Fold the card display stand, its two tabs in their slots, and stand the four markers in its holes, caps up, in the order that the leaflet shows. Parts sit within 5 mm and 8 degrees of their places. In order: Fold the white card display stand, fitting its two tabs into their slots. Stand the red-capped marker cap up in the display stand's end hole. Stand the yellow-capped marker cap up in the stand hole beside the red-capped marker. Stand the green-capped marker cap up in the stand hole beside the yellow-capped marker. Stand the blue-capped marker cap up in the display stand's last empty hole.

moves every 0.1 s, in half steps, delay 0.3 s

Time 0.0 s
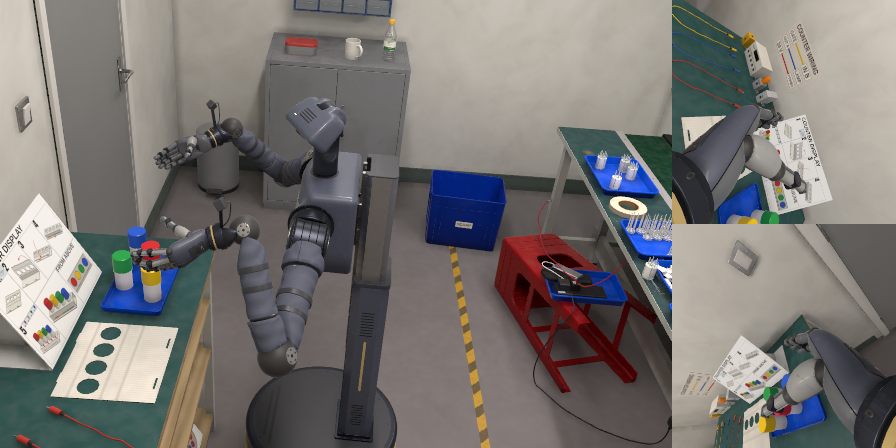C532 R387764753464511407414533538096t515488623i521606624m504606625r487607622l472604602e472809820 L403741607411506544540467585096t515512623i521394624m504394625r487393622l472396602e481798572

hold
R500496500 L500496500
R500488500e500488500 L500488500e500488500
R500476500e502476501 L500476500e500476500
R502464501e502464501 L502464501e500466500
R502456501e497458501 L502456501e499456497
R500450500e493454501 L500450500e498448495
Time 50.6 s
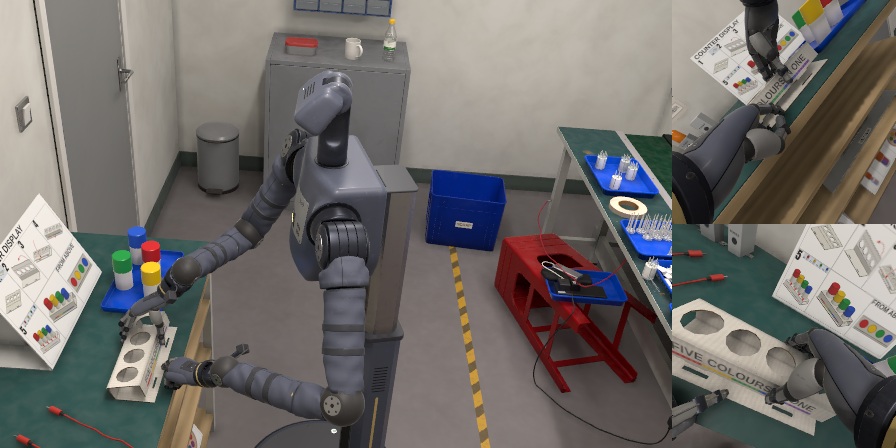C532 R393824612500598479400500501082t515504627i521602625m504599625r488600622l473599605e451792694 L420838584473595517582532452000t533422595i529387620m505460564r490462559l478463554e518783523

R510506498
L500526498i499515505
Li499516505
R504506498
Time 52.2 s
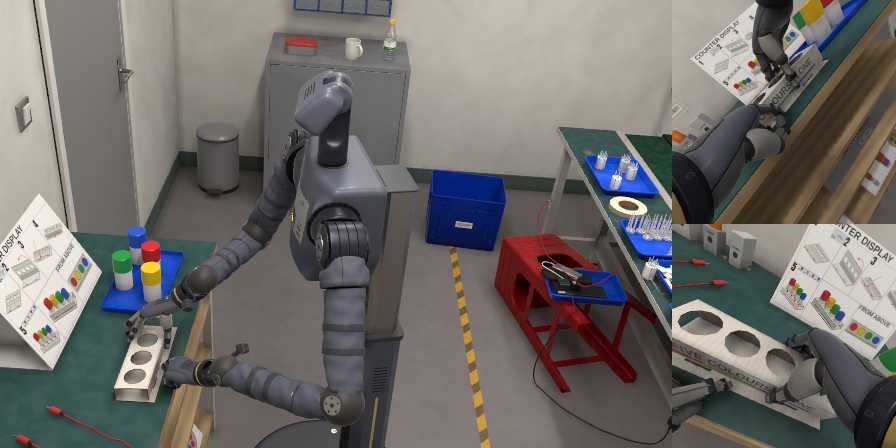C532 R397826611483596480401483501080t515505627i521600626m504598626r488598622l472596607e457794697 L419838585473595517582532452000t533422595i529389621m505460564r490462559l478463554e518783524

R496514498500500500500t500517500m500491500l499501500
R496516498e498500502 Li498518505
R498520498500500502500e500500502
R498520498 Li498519505
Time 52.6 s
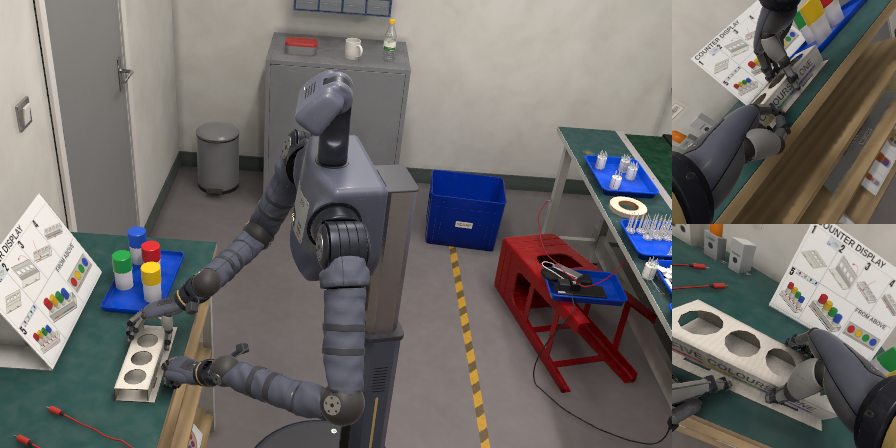C532 R397826612479596479402479501079t515504627i521599626m504598626r488598622l472596607e458794697 L420838585473595517582532452000t533422595i529389621m505460564r490462559l478463554e518783524

R498520498t500518501i500484503r501496500l501500500 L502528496
hold
hold
hold
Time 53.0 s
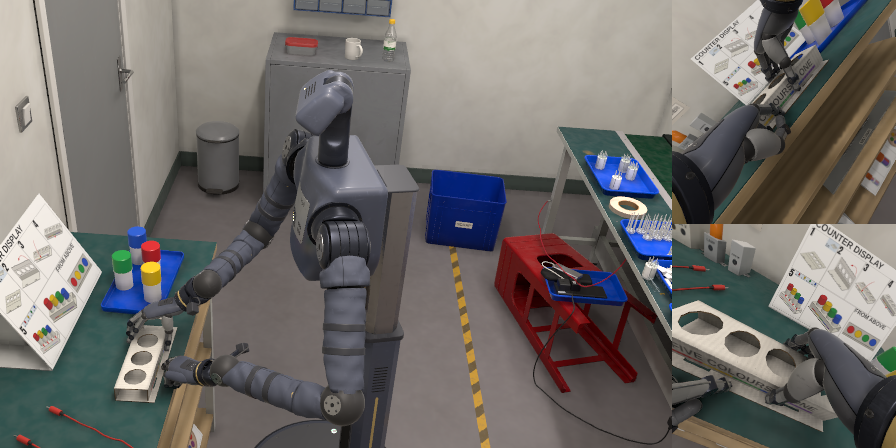C532 R396827611478595479403477501080t515503626i521599626m504597626r488597622l472597606e458794698 L420838585473595517582532452000t533422595i528390621m505460564r490462559l478463554e518783524

R498512498502500492500t499517501i500486502m500493500r500496500l500499501
R498504498502500486500t499516501 Li499519505
R496504498502500488500t499515501i500487502m500494500
Rt500515501i500488502l499501500
Rt500515501i500489502m501495500
Ri500490502
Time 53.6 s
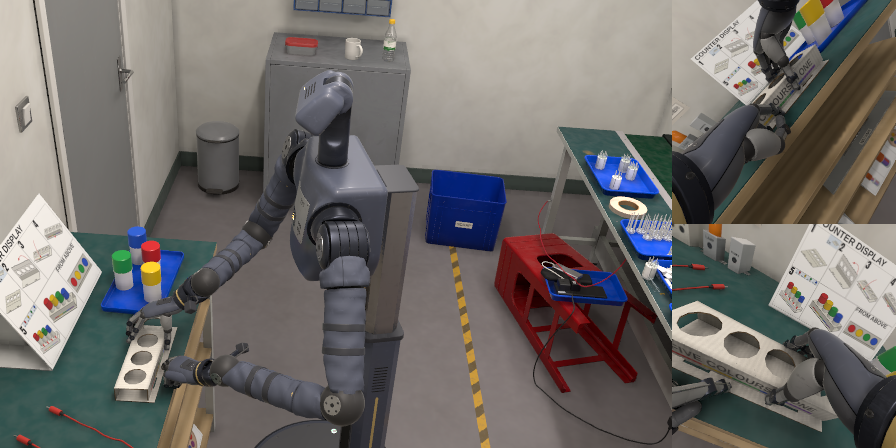C532 R396826611481596479402481502080t514502626i521598626m504596626r488596622l473596607e457794697 L419838585473595517582532452000t533422595i529390621m505460564r490462559l478463554e518783524

Rt500514501l500499501
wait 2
R502510498502500502500l500501500 Li498519505
R504512498502500506500
R504514498502498508500
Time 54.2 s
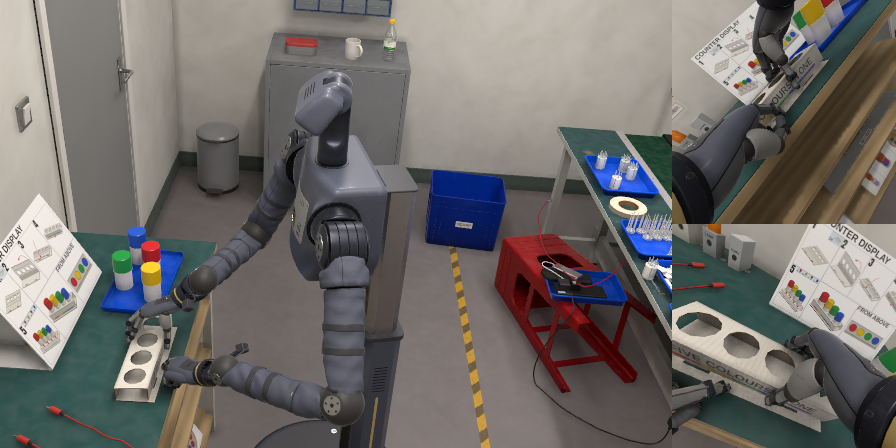C532 R396826611483596479402483502080t515501626i521598627m504596626r488596622l472596607e456794697 L419838585473595517582532452000t533422595i529390621m505460564r490462559l478463554e518783524

R502514498502498508500
R500514498
R498512498500500500500
R496514498
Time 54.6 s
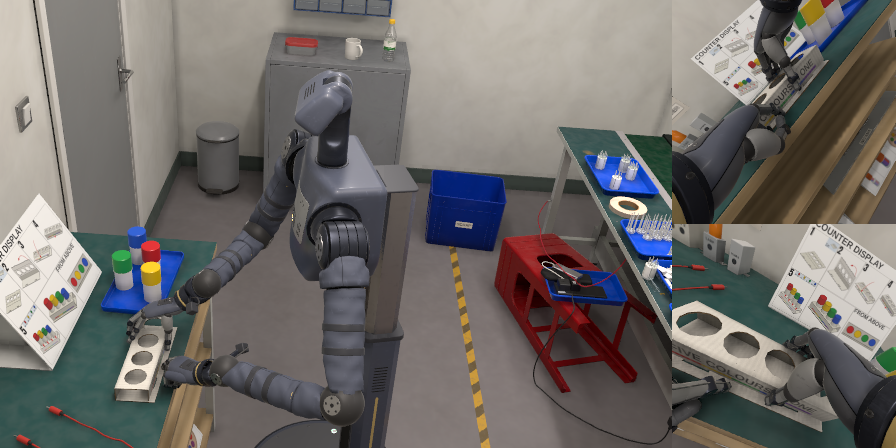C532 R396826612477595479403477501080t515501626i521598627m504596626r488596622l472595607e458794698 L419838585473595517582532452000t533422595i529390621m505460564r490462559l478463554e518783524

R496514498502500500500 Li498520505
R496518498
R496520498502500502500
R496520498
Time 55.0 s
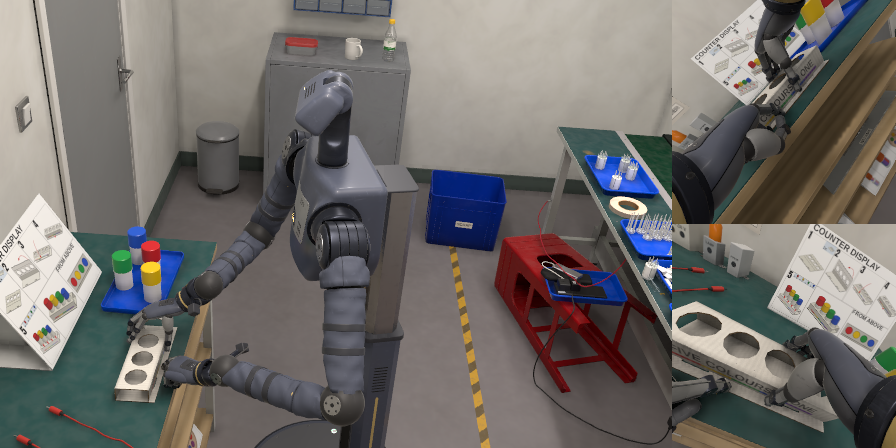C532 R396827612475595479403475502081t515501626i521597627m504595626r488596622l472595607e458795698 L419838585473595517582532452000t533422595i529390621m505460564r490462559l478463554e518783524

hold
hold
R494504498500500500500
hold
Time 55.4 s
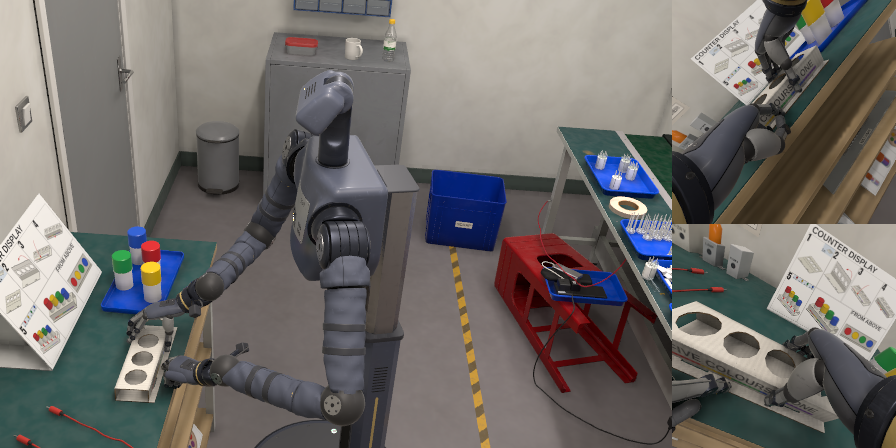C532 R396827611473594479404473502081t515501626i521597627m504595626r488595622l472595607e459795698 L420838585473595516582532452000t533422595i529390621m505460564r490462559l478463554e518783524

Ri499492501m500497500r500496501
Rt500516501i500492501m500496500l499500500
R496502498
Ri500492501r500498500l500501500
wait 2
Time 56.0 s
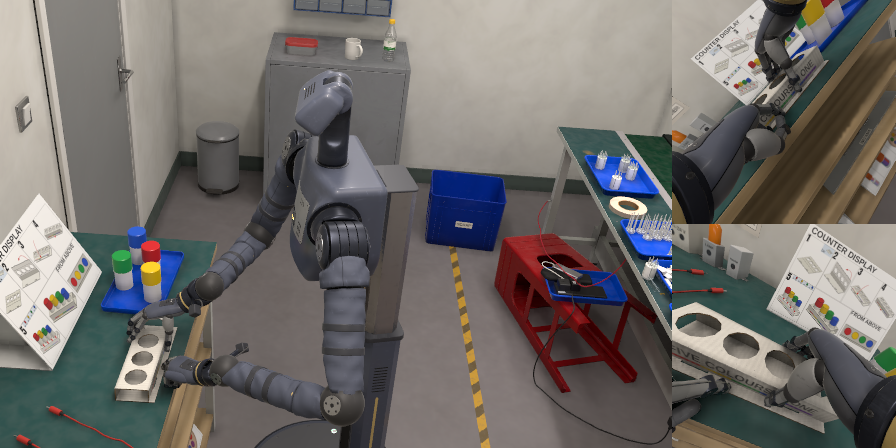C532 R396827611473594479404473502081t515500626i521597627m504595626r488595623l472595607e459795698 L419838585473595517582532452000t533422595i529390621m505460564r490462559l478463554e518783524

hold
R496502500
hold
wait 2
Rt500510501i500496501m500498500r500499500 L502516496
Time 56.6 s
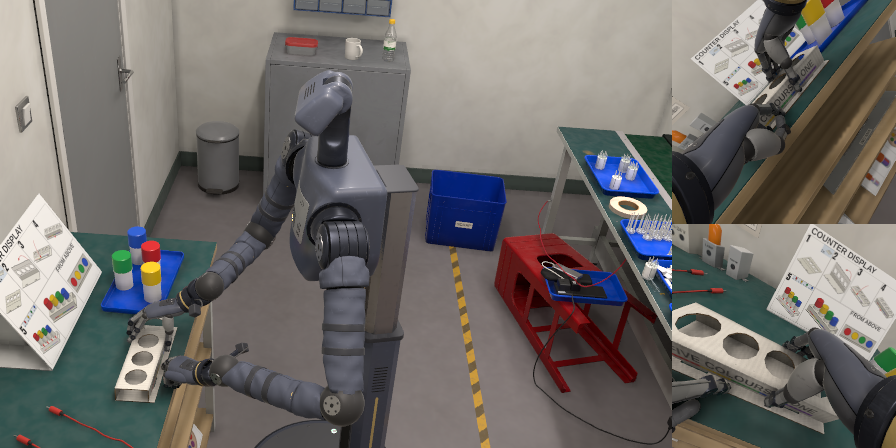C532 R396827611473594479404473502081t515500626i521596627m504594626r488594623l472596607e459795698 L419838585473595517582532452000t533422595i529390621m505460564r490462559l478463554e518783524

R496504498t500502500i500499500m500499500r500499500 L502502498
R498510498t500499500i500502500m500501500r500501500l500501500 L504488498
R498514500502500498500t500498500m500503500r500503500l500502499 L508476496i498516504
R500500500t500498500m500505500r500505500l500503499 L516462486
R500482500t500495499i500503499m500508500r500507500l500505497 L523448479i501490498
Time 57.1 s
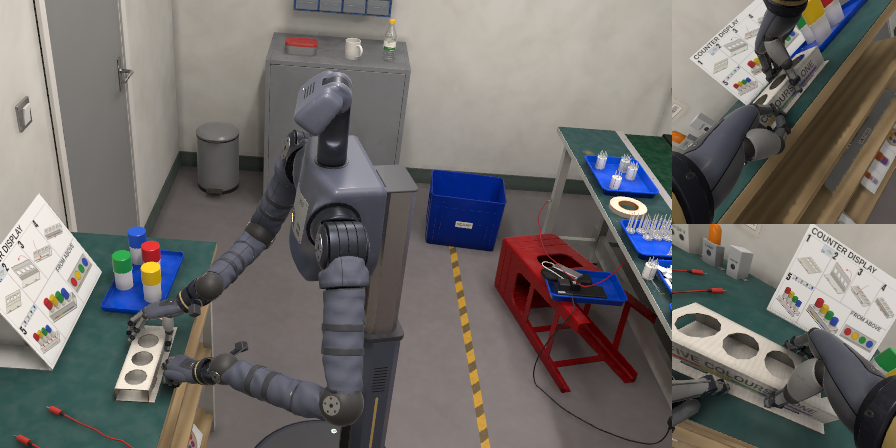C532 R396827611473594479404473502082t515498625i521596627m504594626r488594623l472596607e459795698 L419837585474595516582530452000t533422595i529393622m505460564r490462559l478463554e518783524

R498458498t500494498i500506498m500509499r500508500l499507497 L529446471i502483496
R500446500t500494498i500508497r500507499l499506497 L533446469i502485496
R500450500l500503499 L529450471i501492497
R500460498i500506498l500501499e484494496 L521458477
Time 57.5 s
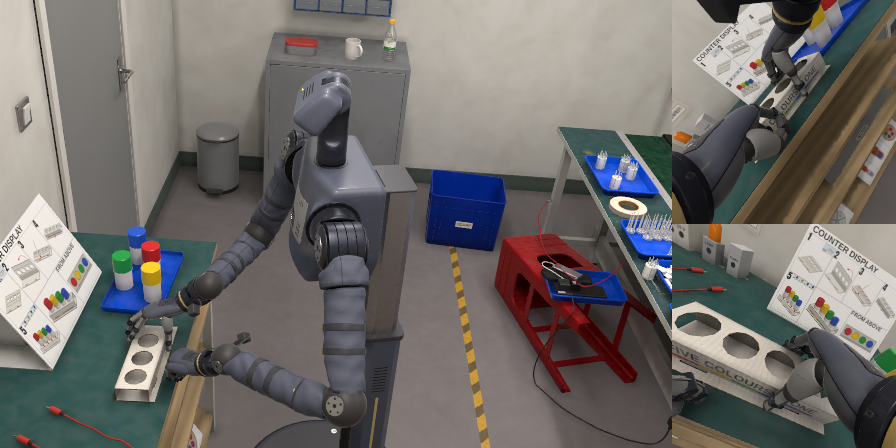C532 R396826611474594479403474501089t515494625i521597627m504600626r488600623l472598605e459795698 L423829582477596513583527451000t533422595i527406626m505460564r490462559l478463554e520780520

R500478498i500506498 L510476486
L502492496
Rl500499501
hold
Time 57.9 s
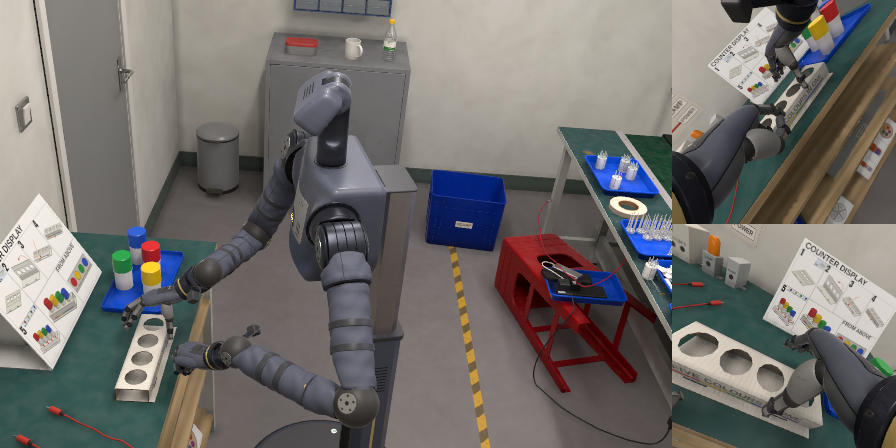C532 R396815611474594479404474502096t515488623i521601626m504606625r488606622l472604603e456794697 L429818576477596513583526451000t533422595i529390622m505460564r490462559l478463554e525770512

Rl500500501
Rl500501499
R502500500
R504498500
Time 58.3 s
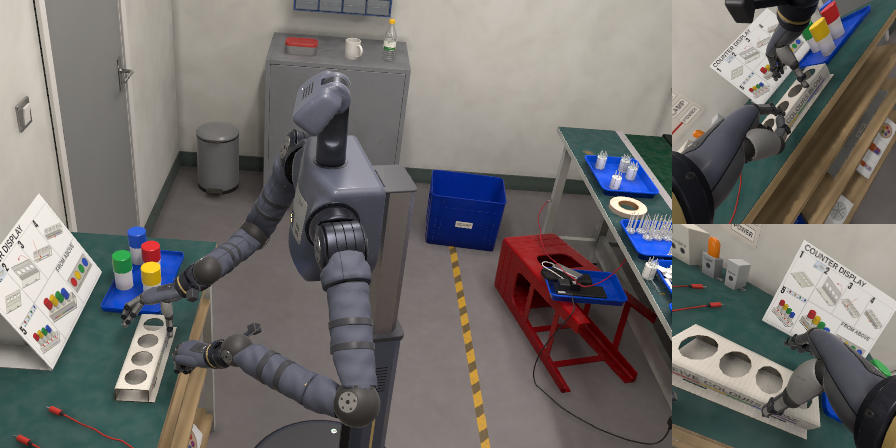C532 R395814611474594479403474502096t515488623i521603625m504606625r488606622l472604603e456794697 L429817576477597513583526451000t533422595i529390621m505460564r490462559l478463554e525769511

hold
hold
hold
hold
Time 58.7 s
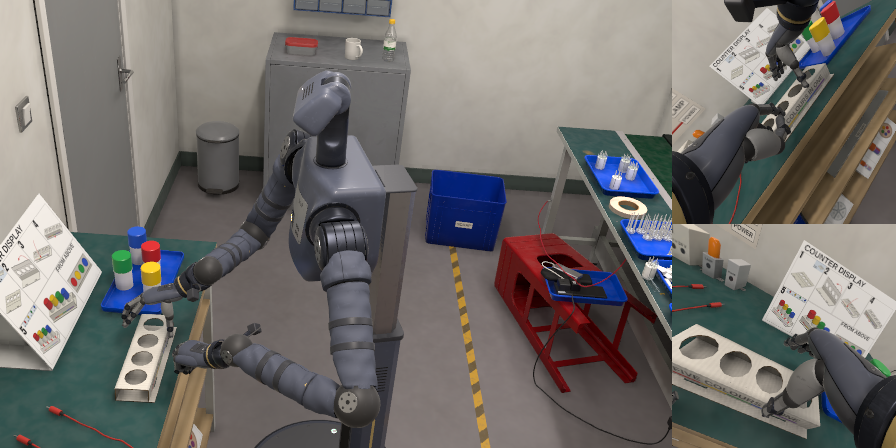C532 R396814611474594479403474502096t515488623i521604625m504606625r488606622l473601604e456794697 L429817576477597513583526451000t533422595i529390621m505460564r490462559l478463554e525769511

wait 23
Rr500499500
Ri501502499m501501500r500480501l500496502
Ri502502499m502501500r501448487l502467504
Ri503502499m502500500r502438457l506441485
Ri502503499r502460447l506447457
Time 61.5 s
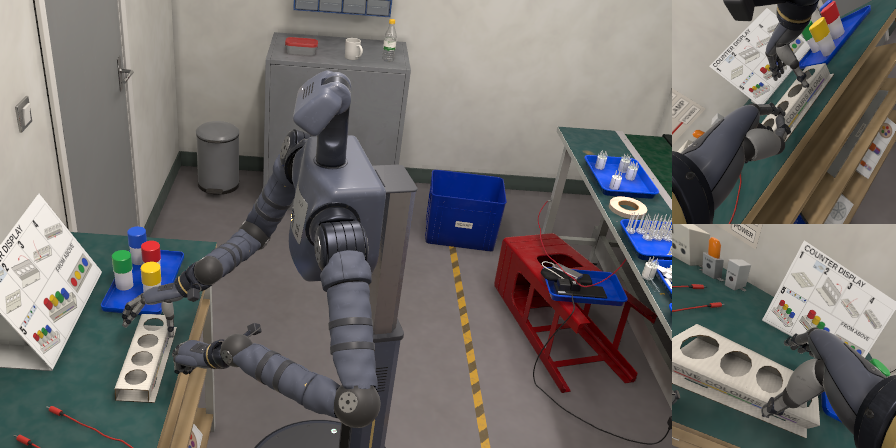C532 R396814611474594479403474502096t515488623i521604625m504606625r488606622l472602603e456794697 L429817576477597513583526451000t533422595i529390621m505460564r490462559l478463554e525769511

Rr501488465l501475456
Rr500499488l501497473
Rr501500498l500502492
Rr501501496l501500497
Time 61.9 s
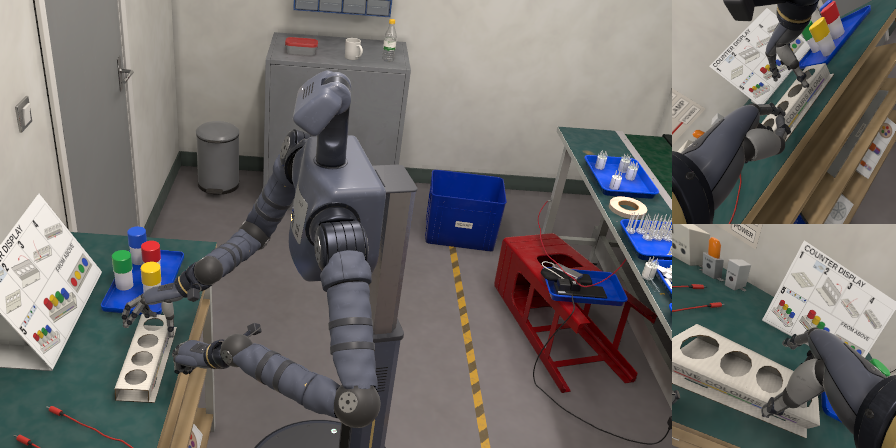C532 R396814611474594479403474502096t515488623i523602625m506606625r489540582l478542587e456794697 L429817576477597513583526451000t533422595i529390621m505460564r490462559l478463554e525769511

Rr500501496
Rl501500499
hold
hold
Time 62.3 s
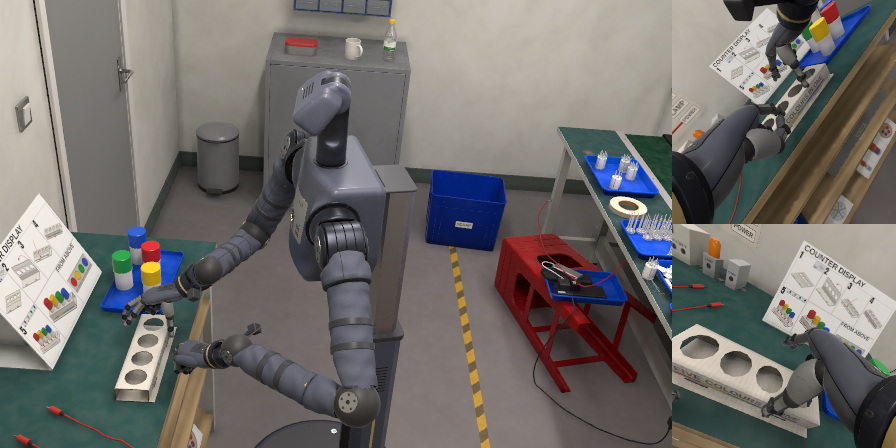C532 R396814611474594479403474502096t515488623i524603625m506606625r490540569l478539561e456794697 L429817576477597513583526451000t533422595i529390621m505460564r490462559l478463554e525769511

R500480502 L499494482502502504500
R500456502 L499488464506502510500
R500432502 L498482442510500516500
R498424514498504500500t500509501i500497500m500496500e476490493 L500478428513500520500
R492442554492512498500t500515501i500489500m500488500e493492528 L498472420515500524500
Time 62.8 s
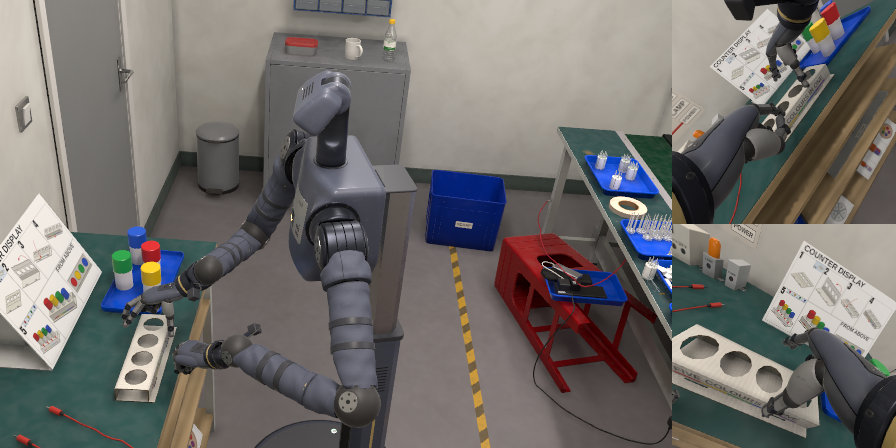C532 R396813611474594479403474502096t515488623i524604625m506606625r490540566l479539560e456794696 L429816574476596514583527451000t533422595i529390621m505460564r490462559l478463554e525768510

R487470596486522496500t500509501m500488500e520496567 L496470416515500524500
R483490623480528497500t500507500i500493499m500489500e539494589 L494470416513498524500
R482498629478528497500t500503500m500495500e545490595 L496472420513498524500
R484500627480528497500t500506500m500499500e549484595 L500480440513502518500
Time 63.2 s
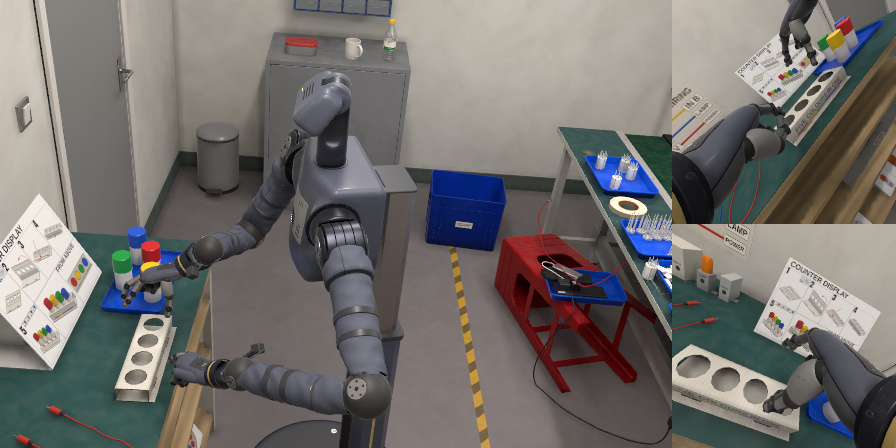C532 R395799616473594478404474506088t515497624i523598627m506601625r490540566l479539560e453792698 L428812560463590522578543454000t533422594i529390621m505460564r490462559l478463554e528750500

R484498625480530497500t500501500i500499500m500499500e551476591 L501484456508502512500
R484498625480530497500e552470587 L499492476504500506500
R482500627480530497500e554464582
R482500629480530497500e554458577
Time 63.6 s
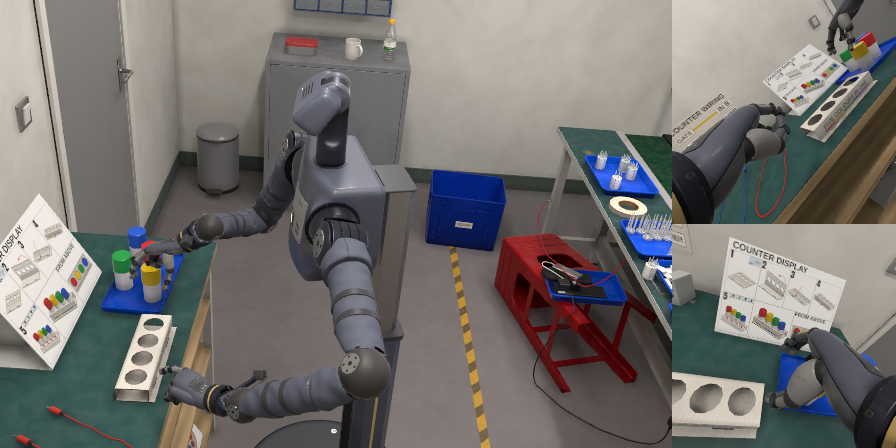C532 R391797643471591469407480529072t515504624i523591626m506591625r490540566l479539560e462790718 L427805544450581530570559459000t533422594i529390621m505460564r490462559l478463554e525733495

R484500627480528497500e554456571
R485500616482526497500e550458559
R485498604484526496500e543464545
R488498582488520498500e535474529
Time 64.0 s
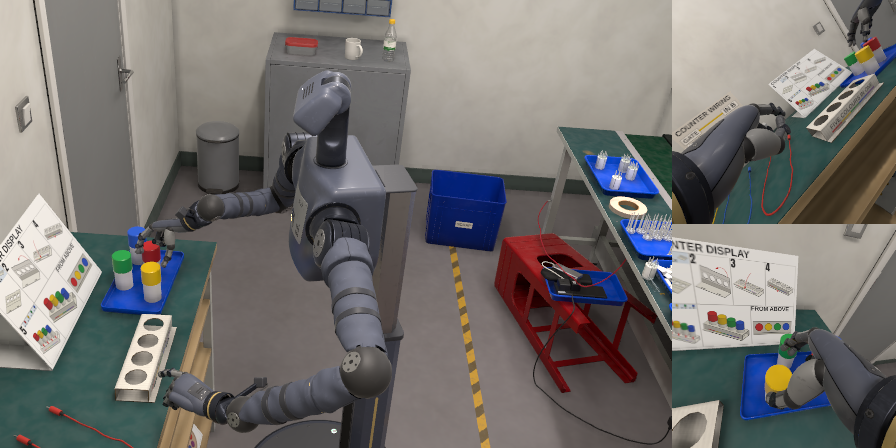C532 R387797670466586462415489552072t515504624i523590626m506590625r490540566l479539560e473782736 L427804541447579532568561460000t533422594i529390621m505460564r490462559l478463554e525732495

R492500558492514498500e525484517
R495500530496508500500e512492508
hold
R500500500
